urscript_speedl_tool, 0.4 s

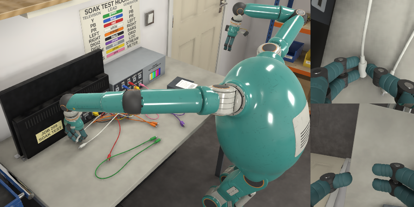R 428 733 1602, -9 99 5, -42 1 -91, 26, tips 0 -22 130, 12 21 131, -12 21 130. L -349 915 1028, -3 98 20, 90 12 -41, 7, tips 0 13 145, 12 -12 146, -12 -11 147. Base. Camera 1785, 0 57 82, 100 -1 0

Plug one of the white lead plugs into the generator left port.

speedl(in_tool([0.000, 0.000, 0.000, 0.00, 0.00, 0.00]), a=5) # right
rq_move(202) # right
set_thumb([0.000, 0.000, 0.000]) # right
set_index([0.000, 0.000, 0.000]) # right
set_middle([0.000, 0.000, 0.000]) # right
speedl(in_tool([-0.004, 0.001, 0.002, -0.01, -0.01, 0.02]), a=5) # left
rq_move(226) # left
set_thumb([0.000, 0.036, 0.011]) # left
set_index([0.000, -0.031, 0.008]) # left
set_middle([0.000, -0.027, 0.008]) # left
set_base([0.000, 0.000, 0.000])
